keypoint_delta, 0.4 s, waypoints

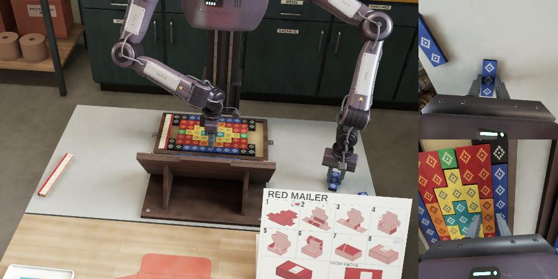R 36 1176 1366, 0 100 0, -8 0 -100, 34. L 472 1200 1196, 0 100 0, -95 0 31, 29. Base. Camera 1204, 2 65 76, 100 -2 0

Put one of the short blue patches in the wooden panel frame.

R500491501499501493500500502 L500491500504500498495500501 B500500500
